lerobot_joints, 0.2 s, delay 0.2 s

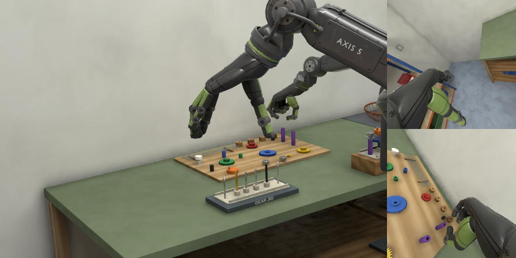R joints 84 82 -101 61 110 -36 -20, 478 -656 936, 5 -1 -100, 99 -16 5, 14, tips 17 27 106, 18 68 108, 6 43 74, -10 40 66, -22 39 59. L joints 60 113 -28 110 109 -80 9, 312 473 1225, 0 0 -100, -100 0 0, 96, tips 15 12 123, 21 -106 124, 4 -106 125, -13 -107 122, -28 -104 102. Torso joints 450. Base. Camera 6 1472 1517, 34 -90 -26, -94 -34 -6
{"right_j1.pos": 84.3, "right_j2.pos": 81.7, "right_j3.pos": -100.8, "right_j4.pos": 61.4, "right_j5.pos": 110.2, "right_j6.pos": -36.4, "right_j7.pos": -19.6, "right_grip.pos": 15, "right_thumb_x.pos": 17.1, "right_thumb_y.pos": 26.5, "right_thumb_z.pos": 106.3, "right_index_x.pos": 17.6, "right_index_y.pos": 67.5, "right_index_z.pos": 108.0, "right_middle_x.pos": 6.1, "right_middle_y.pos": 43.4, "right_middle_z.pos": 74.2, "right_ring_x.pos": -10.0, "right_ring_y.pos": 39.9, "right_ring_z.pos": 66.0, "right_little_x.pos": -21.7, "right_little_y.pos": 38.8, "right_little_z.pos": 59.3, "left_j1.pos": 60.4, "left_j2.pos": 112.6, "left_j3.pos": -27.9, "left_j4.pos": 110.4, "left_j5.pos": 108.6, "left_j6.pos": -80.5, "left_j7.pos": 9.0, "left_grip.pos": 100, "left_thumb_x.pos": 15.0, "left_thumb_y.pos": 12.0, "left_thumb_z.pos": 123.1, "left_index_x.pos": 21.1, "left_index_y.pos": -105.6, "left_index_z.pos": 124.2, "left_middle_x.pos": 4.0, "left_middle_y.pos": -106.2, "left_middle_z.pos": 125.3, "left_ring_x.pos": -12.6, "left_ring_y.pos": -106.9, "left_ring_z.pos": 121.5, "left_little_x.pos": -28.2, "left_little_y.pos": -104.4, "left_little_z.pos": 102.2, "t1.pos": 450.2, "forward.pos": 0.0, "left.pos": 0.0, "turn_left.pos": 0.0}

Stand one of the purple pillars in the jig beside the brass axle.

{"right_j1.pos": 85.0, "right_j2.pos": 80.7, "right_j3.pos": -105.6, "right_j4.pos": 60.1, "right_j5.pos": 114.8, "right_j6.pos": -32.9, "right_j7.pos": -21.9, "right_grip.pos": 15, "right_thumb_x.pos": 17.0, "right_thumb_y.pos": 26.5, "right_thumb_z.pos": 106.3, "right_index_x.pos": 17.2, "right_index_y.pos": 68.4, "right_index_z.pos": 107.6, "right_middle_x.pos": 5.9, "right_middle_y.pos": 43.6, "right_middle_z.pos": 74.0, "right_ring_x.pos": -10.0, "right_ring_y.pos": 39.8, "right_ring_z.pos": 66.0, "right_little_x.pos": -21.0, "right_little_y.pos": 38.9, "right_little_z.pos": 58.8, "left_j1.pos": 60.3, "left_j2.pos": 112.5, "left_j3.pos": -27.6, "left_j4.pos": 110.3, "left_j5.pos": 108.6, "left_j6.pos": -80.7, "left_j7.pos": 9.0, "left_grip.pos": 100, "left_thumb_x.pos": 15.0, "left_thumb_y.pos": 12.0, "left_thumb_z.pos": 123.1, "left_index_x.pos": 21.1, "left_index_y.pos": -105.6, "left_index_z.pos": 124.2, "left_middle_x.pos": 4.0, "left_middle_y.pos": -106.2, "left_middle_z.pos": 125.3, "left_ring_x.pos": -12.6, "left_ring_y.pos": -106.9, "left_ring_z.pos": 121.5, "left_little_x.pos": -28.2, "left_little_y.pos": -104.3, "left_little_z.pos": 102.2, "t1.pos": 449.1, "forward.pos": 0.0, "left.pos": -0.1, "turn_left.pos": 0.0}
